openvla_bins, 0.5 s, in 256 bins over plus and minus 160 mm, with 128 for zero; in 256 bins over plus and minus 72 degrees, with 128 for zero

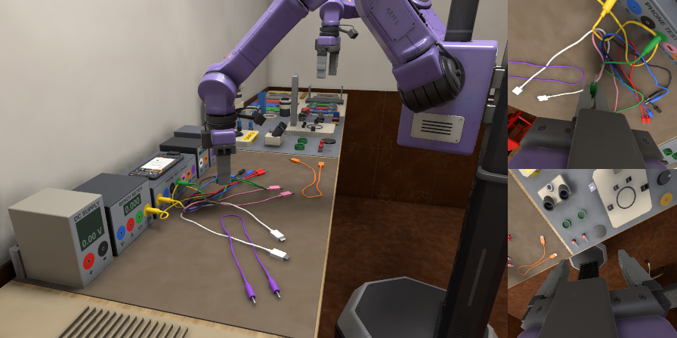R 258 -337 1259, 0 93 37, 54 -31 78, 94. L -69 20 827, 1 93 38, -18 -37 91, 10. Base. Camera 412, 0 -93 -37

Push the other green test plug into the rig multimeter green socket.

128 128 128 128 128 128 254 59 153 67 129 158 143 1 128 128 128
